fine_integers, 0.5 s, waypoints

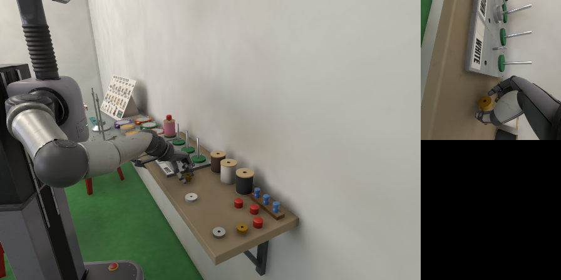R 468 -70 17, 45 -25 -86, 47 88 0, 24, tips 13 14 104, 12 65 106, 5 36 62, -8 33 55. Base. Camera 491 -835 462, 7 92 -38, 100 -7 -1
46811,-7023,1728,6380,25322,-1794,2402,1278,1386,10448,1227,6487,10561,522,3607,6212,-825,3337,5491,0,0,0

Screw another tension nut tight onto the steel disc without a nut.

46741,-7168,1603,6114,25384,-1708,1102,1286,2177,10449,1289,5284,10566,523,3609,6223,-829,3360,5418,-17,2,4
